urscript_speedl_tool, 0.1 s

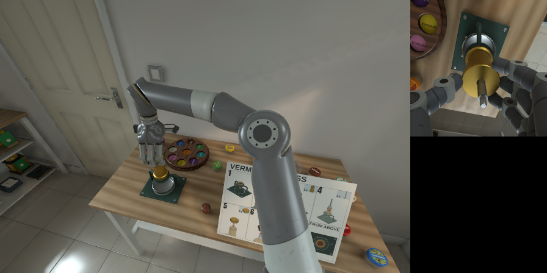R -204 507 504, -3 100 -3, -2 -3 -100, 53, tips 0 -35 176, 30 27 176, 0 40 178, -30 27 176. Base. Camera 723, 0 62 78, 100 0 0

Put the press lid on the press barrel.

speedl(in_tool([0.008, 0.004, 0.000, 0.01, -0.03, 1.45]), a=5)
rq_move(192)
set_thumb([0.000, 0.000, 0.000])
set_index([0.000, 0.000, 0.000])
set_middle([0.000, 0.000, 0.000])
set_ring([0.000, 0.000, 0.000])
set_base([0.000, 0.000, 0.00])
